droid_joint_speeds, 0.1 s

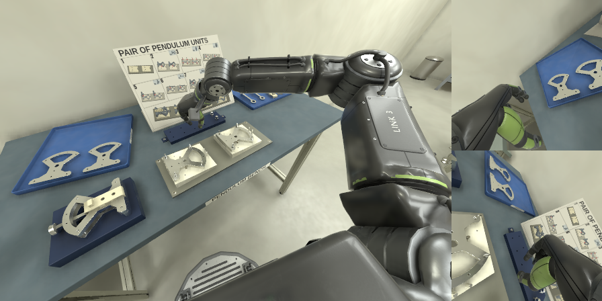R joints 108 35 -102 102 77 -52 21, 542 -63 78, 22 -12 -97, 65 75 5, 13, tips 15 27 125, 15 66 126, 6 43 74, -9 40 66, -22 39 59. L joints 109 86 -75 104 80 -91 30, 420 481 181, 1 -1 -100, -96 -26 0, 80, tips 15 1 124, 24 -95 125, 7 -94 125, -10 -40 66, -22 -39 60. Torso joints 290. Base. Camera 96 -24 408, 64 -22 -74, -33 -94 0

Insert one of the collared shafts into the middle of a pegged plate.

[-0.35, 0.27, 0.31, -0.77, 1.21, 0.04, -2.48, 0.86, 0.000, 0.000, 0.000, 0.000, 0.000, 0.000, 0.000, 0.000, 0.000, 0.000, 0.000, 0.000, 0.000, 0.000, 0.000, 0.00, 0.00, 0.00, 0.00, 0.00, 0.00, 0.00, 0.16, 0.000, 0.000, 0.000, 0.000, 0.000, 0.000, 0.000, 0.000, 0.000, 0.000, 0.000, 0.000, 0.000, 0.000, 0.000, 0.000, 0.000, 0.000, 0.00]
